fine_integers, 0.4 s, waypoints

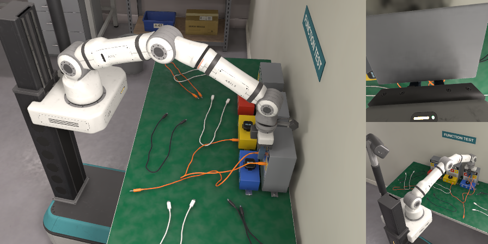R 771 -132 124, 1 0 -100, 14 -99 0, 25. Base. Camera 719 -1058 1090, -17 71 -68, 97 23 0
77144,-13192,12447,31330,2205,95,2507,0,0,0

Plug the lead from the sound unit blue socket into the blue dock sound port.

74712,-13771,14447,31400,698,64,2507,11,5,-5
